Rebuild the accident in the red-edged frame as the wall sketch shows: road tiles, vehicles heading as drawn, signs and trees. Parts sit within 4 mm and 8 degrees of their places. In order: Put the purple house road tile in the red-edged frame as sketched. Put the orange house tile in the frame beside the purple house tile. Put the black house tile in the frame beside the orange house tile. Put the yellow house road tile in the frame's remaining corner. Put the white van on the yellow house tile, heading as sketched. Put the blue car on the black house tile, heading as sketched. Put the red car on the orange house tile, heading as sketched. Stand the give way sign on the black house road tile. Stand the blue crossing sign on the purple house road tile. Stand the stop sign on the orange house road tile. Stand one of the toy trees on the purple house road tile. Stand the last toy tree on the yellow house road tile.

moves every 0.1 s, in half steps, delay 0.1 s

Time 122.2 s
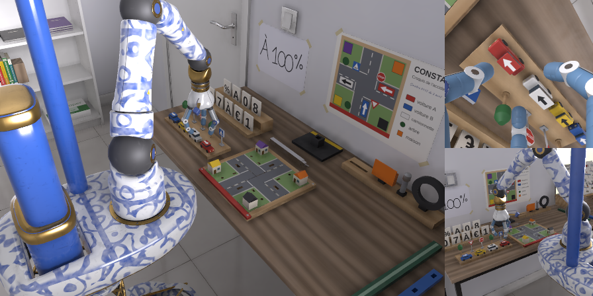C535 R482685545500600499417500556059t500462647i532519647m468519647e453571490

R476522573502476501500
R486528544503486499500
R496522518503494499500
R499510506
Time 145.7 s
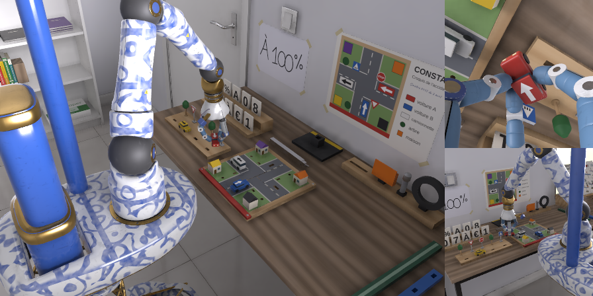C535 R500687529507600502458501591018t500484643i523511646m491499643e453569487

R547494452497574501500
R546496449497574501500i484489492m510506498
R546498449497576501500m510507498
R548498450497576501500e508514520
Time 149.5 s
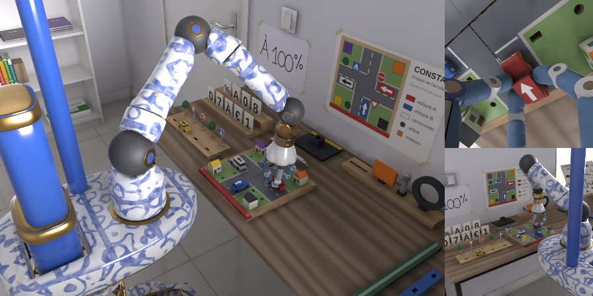C535 R541698483491600503582509444018t500484643i524511646m491501643e482590501

R500510500
hold
hold
R501502498i485491493m504502499
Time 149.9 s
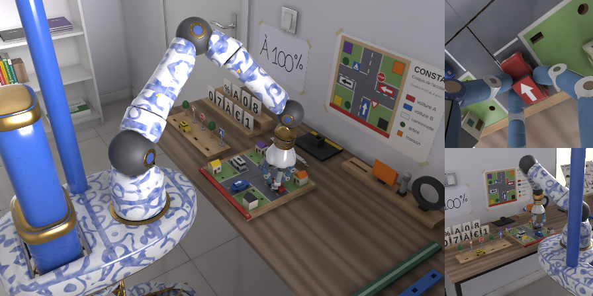C535 R541700483491600503582509444018t500484643i524511646m491502644e483590501

R501504498t500501500i494496498m502502500
Rt500499500i501500500m500501500
R500502500t500499500i501501500m499502500
Rt500498500i501501499m498502500
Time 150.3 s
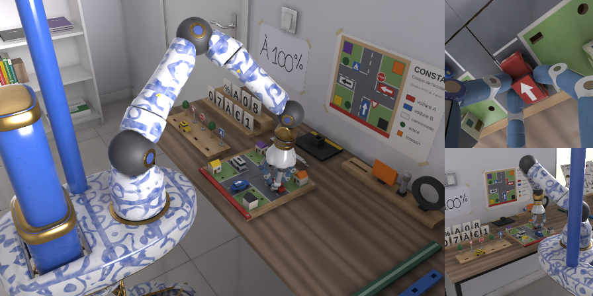C535 R541700483491600503582509444020t500483643i526512647m491501643e483590501

Rt500497500i501501499m497503500
Rt500493501i503503500m494505501
Rt500485503i507506501m483513503
Rt500483504i505505501
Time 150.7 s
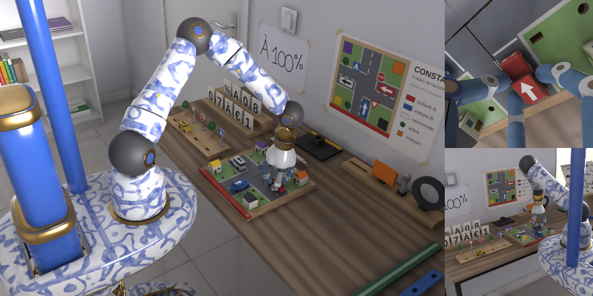C535 R541700483491600503582509444029t500478644i528514646m486505644e483590501

Rt500491502i502503500
Rt500499501i498500500m498503501
R500484500t500505500i495498500
R500462500
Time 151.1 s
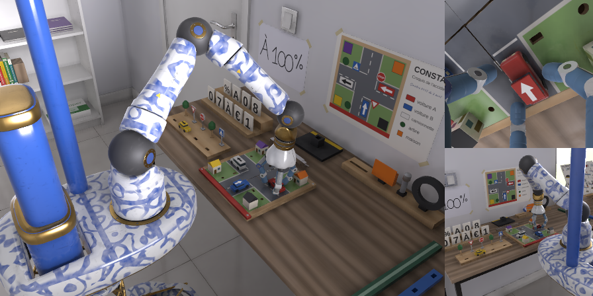C535 R541700483491600503582509444049t500467646i530517647m474515647e483590501

R488444516498498499500i496498500e461474499
R472436540499498497500t500502499i497498499m504498499e438468504
R456444565499498497500t500500501i498499500m499500500e428470508
R447460579t500500501m499500500e425476509
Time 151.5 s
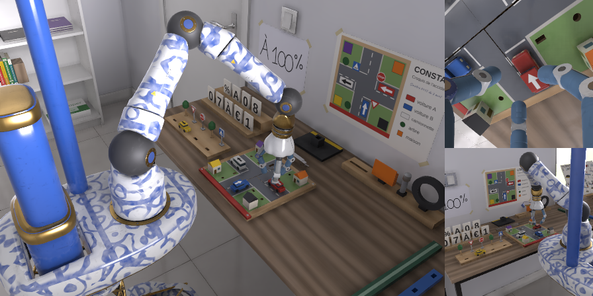C535 R537688489493600502583507445041t500471646i526515646m476514646e471583501

R443474586500496500500e429486510
R443480588500496500500
R441484587499496497500t500500499
R440488589
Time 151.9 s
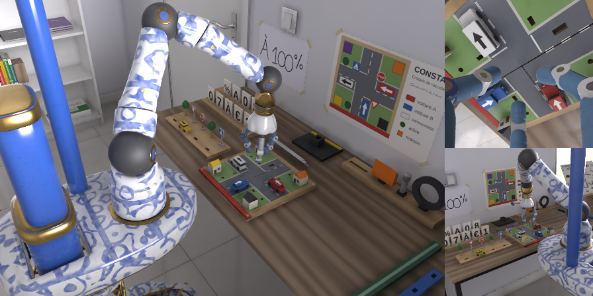C535 R526683507494600502584506447042t500471647i525515647m475514647e456581503

R440490589501498498500
R440490589500496500500e446506512
R440490589500496500500e448512515
R440492589501496498500e452514513
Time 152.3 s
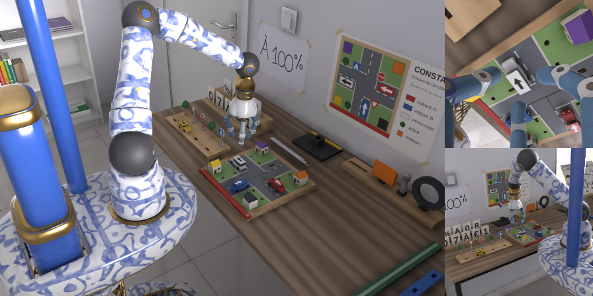C535 R513681525495600500586504449042t500471646i525515647m475514647e444582505

R441494587e457514511
R441496587501498498500e460518514
R440496589501496498500e464522516
R439496591e467524518
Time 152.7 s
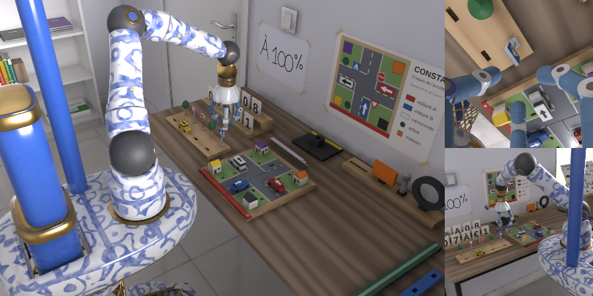C535 R501679544497600500587503450042t500471646i525515647m475514647e435586508

R440496589501498498500e472526518
R441498587501498498500e475530519
R441500587501496498500e479534521
R441500587e484536524
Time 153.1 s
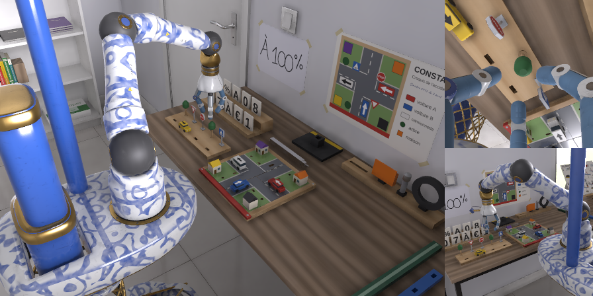C535 R488679563499600500588501452042t500471646i525515647m475514647e430593513

R444502584501496498500e489536523
R446502581e493538523
R456508563
R473514538502498501500
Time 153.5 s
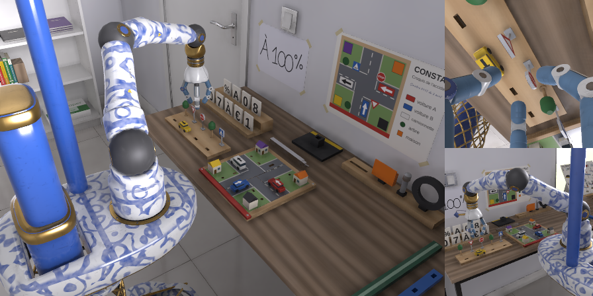C535 R477679581500600499589499454042t500471646i525515647m475514647e428601518

R490512517
R497504505
hold
hold
